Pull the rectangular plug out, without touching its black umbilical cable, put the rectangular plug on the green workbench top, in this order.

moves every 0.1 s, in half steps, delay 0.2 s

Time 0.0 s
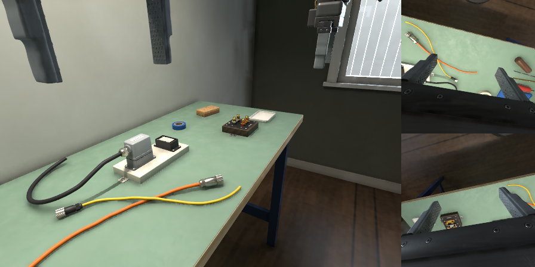C523 R576520389500600500444500417110e632434366 L481507299500600500444500417110e503418235

hold
R500500500501498503500
R497502501502496508500
R497504501505492515500
R495504501507488523500
R492504502509486528500
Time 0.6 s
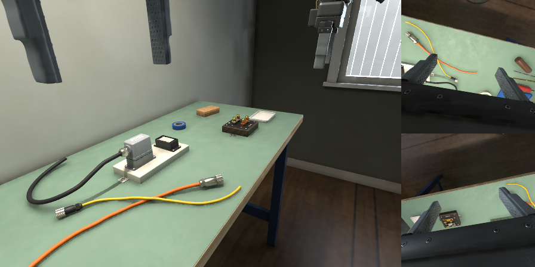C523 R575520389496600501446499416110e634435366 L481507299500600500444500417110e503419235

R490506501510484534500
R490506501510484534500
R486506501510484534500
R484506500510486531500
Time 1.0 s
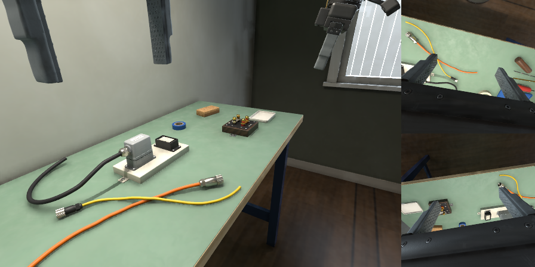C523 R574521389474596506456494410110e648445367 L481507299500600500444500417110e503419235

R484506500508488530500
R480506498505488526500
R477506496504490521500e519554499
R482506499504494516500e526468476
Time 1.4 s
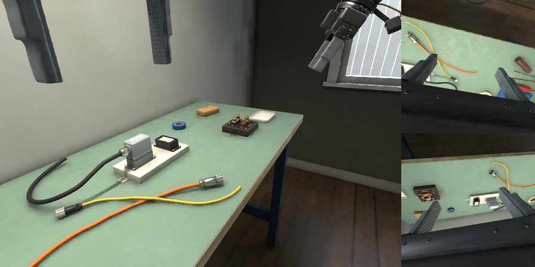C523 R571522390452588508467491406110e662467369 L481507299500600500444500417110e503419235

R489502498504496514500e531454472
R490500497504496514500
R485504498504494516500
R467512501505492524500
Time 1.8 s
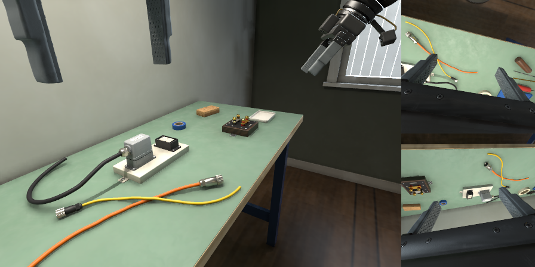C523 R567523389443582508473490404110e666471367 L481507300500600500444500417110e503418235

R442520500505490531500
R417528500505492531500
R398534500505494526500
R388538501505496519500
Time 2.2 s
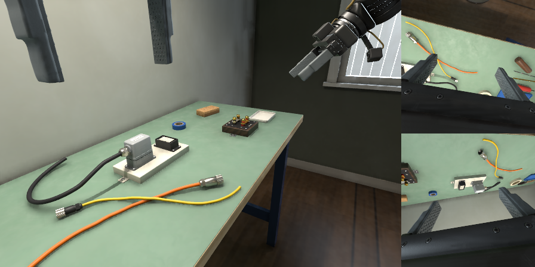C523 R560526389430571507480490403110e668473366 L482507300500600500444500417110e503418235

R389540504505496512500
R390542505
R391540503503498502500
R394538503504500498500
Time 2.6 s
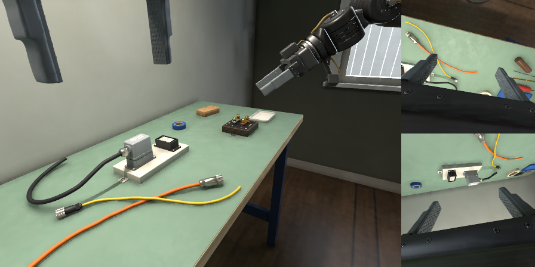C523 R535534390420560506486491401110e655495376 L481507300500600500444500417110e503418235

R394540503505500496500
R394540503503500495500
R395542505504498493500
R394544507504498493500e384524497
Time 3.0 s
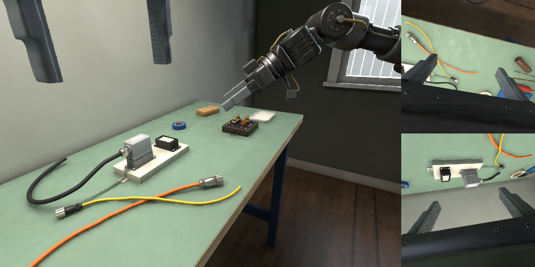C523 R513543391421561506487493401110e630514380 L481507299500600500444500417110e503418235

R396542506502500492500
R396542506503500490500
R396542506503498490500
R403540508503498490500
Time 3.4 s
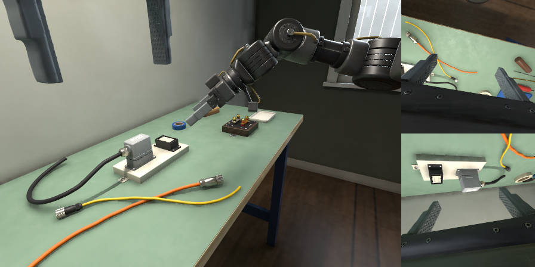C523 R490551392424565506488496401110e606520380 L481507300500600500444500417110e503418235

R410538507503498490500
R430530505504500493500
R453520505503500495500
R479510504
